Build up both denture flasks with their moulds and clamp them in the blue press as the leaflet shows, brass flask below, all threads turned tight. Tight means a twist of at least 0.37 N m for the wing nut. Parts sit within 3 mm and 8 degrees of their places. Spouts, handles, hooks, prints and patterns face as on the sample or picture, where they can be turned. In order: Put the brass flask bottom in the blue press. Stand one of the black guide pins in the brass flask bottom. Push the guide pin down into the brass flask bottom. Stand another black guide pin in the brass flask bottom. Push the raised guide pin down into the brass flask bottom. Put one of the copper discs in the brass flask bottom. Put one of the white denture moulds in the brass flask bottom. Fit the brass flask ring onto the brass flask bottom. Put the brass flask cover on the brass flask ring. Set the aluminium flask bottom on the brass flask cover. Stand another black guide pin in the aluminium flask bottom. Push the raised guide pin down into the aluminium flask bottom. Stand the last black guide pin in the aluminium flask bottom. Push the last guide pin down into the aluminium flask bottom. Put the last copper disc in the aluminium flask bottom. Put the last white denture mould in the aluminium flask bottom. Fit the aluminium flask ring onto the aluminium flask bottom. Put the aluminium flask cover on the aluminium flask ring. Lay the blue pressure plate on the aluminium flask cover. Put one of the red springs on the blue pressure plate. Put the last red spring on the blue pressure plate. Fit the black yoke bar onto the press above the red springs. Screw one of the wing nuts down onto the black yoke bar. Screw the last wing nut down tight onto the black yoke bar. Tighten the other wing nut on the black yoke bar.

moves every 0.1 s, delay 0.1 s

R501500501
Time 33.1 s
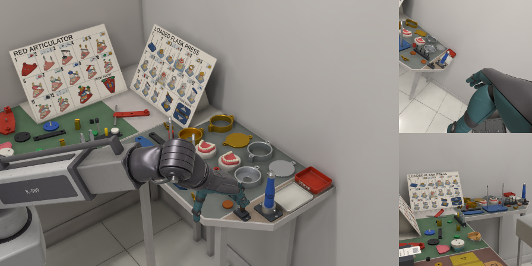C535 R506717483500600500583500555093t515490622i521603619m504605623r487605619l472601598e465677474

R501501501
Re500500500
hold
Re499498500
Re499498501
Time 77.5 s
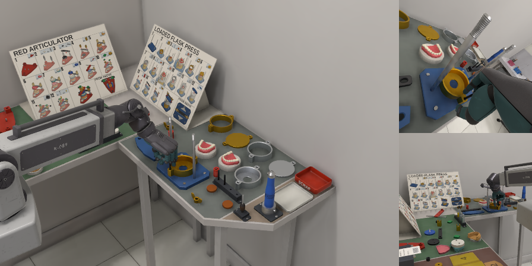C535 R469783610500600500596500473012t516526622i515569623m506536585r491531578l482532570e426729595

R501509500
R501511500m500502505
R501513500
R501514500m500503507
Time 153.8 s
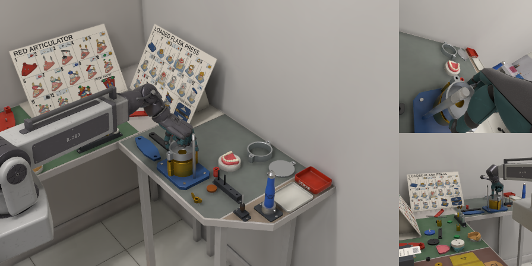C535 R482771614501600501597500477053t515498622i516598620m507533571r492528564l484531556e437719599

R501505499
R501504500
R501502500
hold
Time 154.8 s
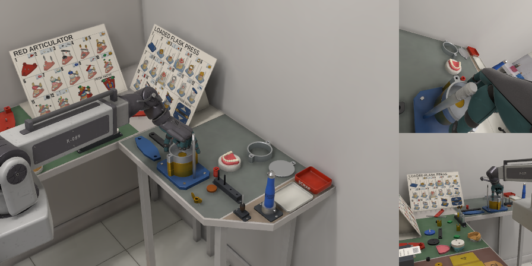C535 R482773614500600501597500477063t512491622i515605618m507533570r492528564l484531556e437721599

Rt500501500i504498501
Ri505497502
hold
Ri502499501
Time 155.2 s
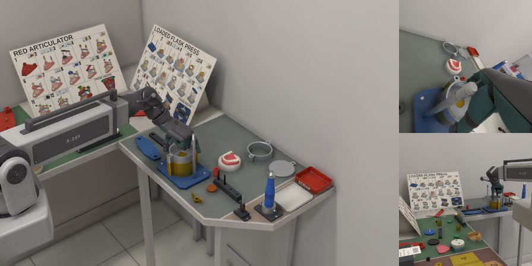C535 R482773614501600501597500477064t511490622i520605618m507533570r492528564l484531556e437721599

hold
hold
R501491500t504504500i495497501m499504517r499503514l499502515
R501479500t504507500i495494501
R501466499t503509500i496491502l499502512
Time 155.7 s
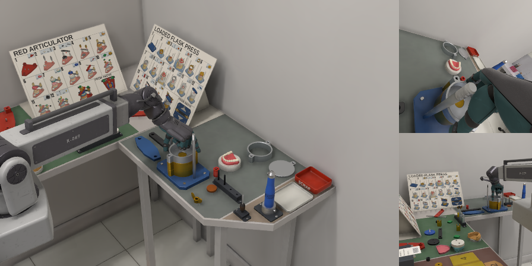C535 R482772614501600501597500477062t512491622i520603619m507533574r492529568l483530559e437720599

R501456499t501510500i498491502
R501449499t500511500i499495501
R502447499499499500500t500511500i500495501
R508447496499496500500t500510500i500494501
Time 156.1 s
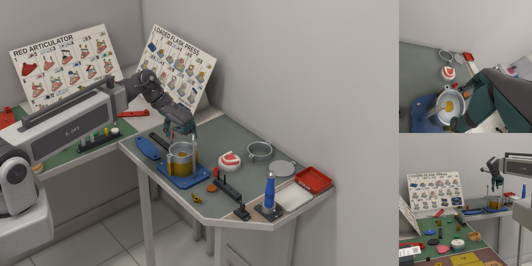C535 R482754614501600502597500477047t515503622i515593621m506537587r491532579l482532570e437706598

R514453491500493500500t500508500i500493501
R523470484500488500500t500506500i500492501
R529490480500484500500t500504500i500491501
R533507478500482500500t500504500i500489501
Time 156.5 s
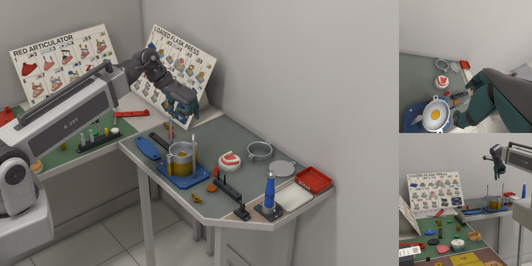C535 R487736611500600501599500488032t515514622i515585622m506537587r491532579l482532570e441691594

R532517478500482500500t500504500i500489500
R532524478500481500500t500505500i500491500
R533527478500481500500t500506500
R533528478500482499500t500506500i500494500
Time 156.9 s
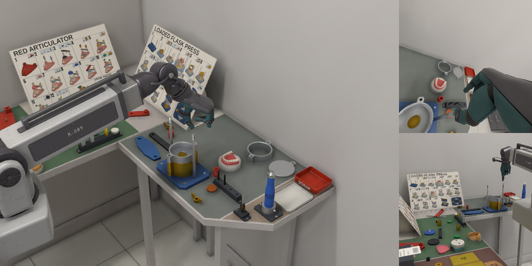C535 R500741602500600501599500515021t515519622i516573623m506537587r491532579l482532570e453695581

R532531478500482499500t500506500i500495500
R529537480500484500500
R525544482500486500500t500505500i500498500
R518547487500490499500t500504499i500494499r500500499
